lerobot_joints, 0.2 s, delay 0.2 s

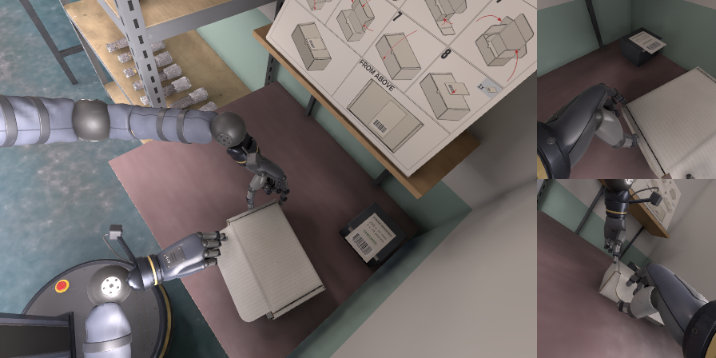R joints 28 20 -74 114 -36 -75 74, 486 18 842, 58 8 -81, 80 10 59, 17, tips 15 30 125, 13 81 125, 6 43 74, -9 40 66, -21 39 59. L joints 47 21 -40 76 53 -67 39, 643 76 859, -19 -50 -84, -98 6 19, 45, tips 13 -6 124, 15 -88 125, 7 -44 74, -10 -40 66, -21 -39 59. Torso joints 675. Base. Camera 470 -164 1528, 26 40 -88, 93 -34 13
{"right_j1.pos": 27.6, "right_j2.pos": 20.4, "right_j3.pos": -73.5, "right_j4.pos": 113.6, "right_j5.pos": -36.2, "right_j6.pos": -75.2, "right_j7.pos": 74.5, "right_grip.pos": 18, "right_thumb_x.pos": 14.9, "right_thumb_y.pos": 29.7, "right_thumb_z.pos": 124.8, "right_index_x.pos": 12.9, "right_index_y.pos": 81.0, "right_index_z.pos": 125.4, "right_middle_x.pos": 6.3, "right_middle_y.pos": 43.3, "right_middle_z.pos": 74.4, "right_ring_x.pos": -9.5, "right_ring_y.pos": 40.0, "right_ring_z.pos": 66.0, "right_little_x.pos": -21.3, "right_little_y.pos": 39.1, "right_little_z.pos": 59.2, "left_j1.pos": 47.4, "left_j2.pos": 21.4, "left_j3.pos": -40.0, "left_j4.pos": 75.6, "left_j5.pos": 52.8, "left_j6.pos": -66.9, "left_j7.pos": 39.2, "left_grip.pos": 47, "left_thumb_x.pos": 12.8, "left_thumb_y.pos": -6.0, "left_thumb_z.pos": 123.9, "left_index_x.pos": 15.0, "left_index_y.pos": -87.8, "left_index_z.pos": 125.1, "left_middle_x.pos": 6.7, "left_middle_y.pos": -43.7, "left_middle_z.pos": 73.6, "left_ring_x.pos": -9.8, "left_ring_y.pos": -39.7, "left_ring_z.pos": 66.2, "left_little_x.pos": -21.0, "left_little_y.pos": -38.7, "left_little_z.pos": 59.4, "t1.pos": 674.7, "forward.pos": 0.0, "left.pos": 0.0, "turn_left.pos": 0.0}

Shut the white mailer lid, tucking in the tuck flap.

{"right_j1.pos": 26.0, "right_j2.pos": 20.3, "right_j3.pos": -74.3, "right_j4.pos": 108.5, "right_j5.pos": -37.6, "right_j6.pos": -72.1, "right_j7.pos": 77.3, "right_grip.pos": 0, "right_thumb_x.pos": 19.4, "right_thumb_y.pos": 66.4, "right_thumb_z.pos": 106.4, "right_index_x.pos": 20.7, "right_index_y.pos": 34.4, "right_index_z.pos": 109.2, "right_middle_x.pos": 6.3, "right_middle_y.pos": 43.3, "right_middle_z.pos": 71.4, "right_ring_x.pos": -9.5, "right_ring_y.pos": 40.0, "right_ring_z.pos": 63.0, "right_little_x.pos": -20.3, "right_little_y.pos": 39.1, "right_little_z.pos": 56.1, "left_j1.pos": 47.0, "left_j2.pos": 21.3, "left_j3.pos": -40.2, "left_j4.pos": 75.7, "left_j5.pos": 52.1, "left_j6.pos": -66.2, "left_j7.pos": 39.3, "left_grip.pos": 44, "left_thumb_x.pos": 10.8, "left_thumb_y.pos": -9.3, "left_thumb_z.pos": 123.6, "left_index_x.pos": 15.0, "left_index_y.pos": -88.0, "left_index_z.pos": 125.1, "left_middle_x.pos": 6.7, "left_middle_y.pos": -43.7, "left_middle_z.pos": 73.7, "left_ring_x.pos": -9.9, "left_ring_y.pos": -39.8, "left_ring_z.pos": 66.2, "left_little_x.pos": -20.8, "left_little_y.pos": -38.6, "left_little_z.pos": 59.4, "t1.pos": 673.2, "forward.pos": -0.3, "left.pos": 0.0, "turn_left.pos": 0.0}
